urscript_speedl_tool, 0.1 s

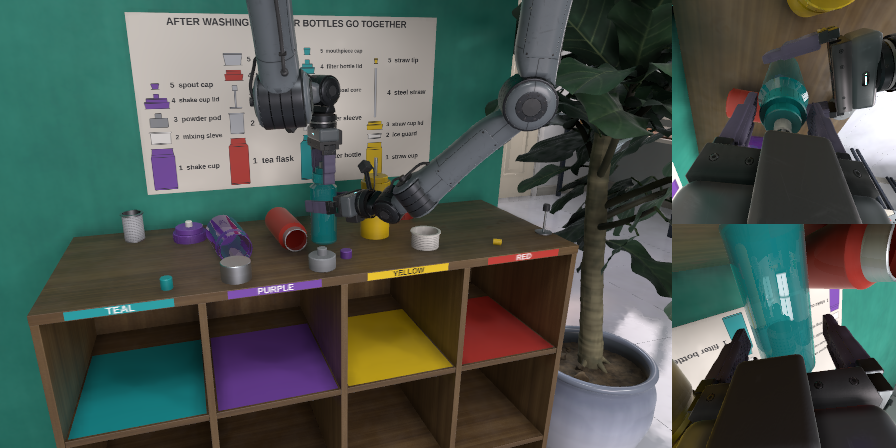R -32 348 1222, -77 14 63, -63 0 -77, 94. L -33 283 1223, 0 100 0, 37 0 -93, 65. Base. Camera 1354, 0 32 95, 100 0 0

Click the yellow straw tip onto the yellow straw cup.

speedl(in_tool([0.001, 0.002, -0.020, 0.00, 0.00, 0.00]), a=5) # right
rq_move(0) # right
speedl(in_tool([-0.020, 0.002, -0.016, 0.00, 0.00, 0.00]), a=5) # left
rq_move(78) # left
set_base([0.000, 0.000, 0.00])
